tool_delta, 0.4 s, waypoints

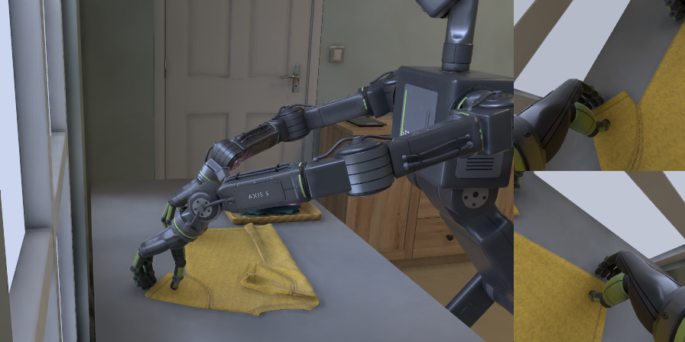R -159 533 1318, 0 100 -2, -99 0 -17, 36, tips 15 21 125, 21 72 125, 4 73 125, -13 73 122, -28 75 109. L -170 533 1044, 0 100 1, 95 0 -31, 36, tips 15 -21 124, 21 -72 125, 4 -73 125, -13 -72 122, -28 -75 109. Base. Camera 1331, 1 27 96, 100 -4 0

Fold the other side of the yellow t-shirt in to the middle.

R500500503500500500501t500500499i500501500m500500500r500500500l500500500 L500500502500500500501t500500500i500500500m500500500r500500500l500499500
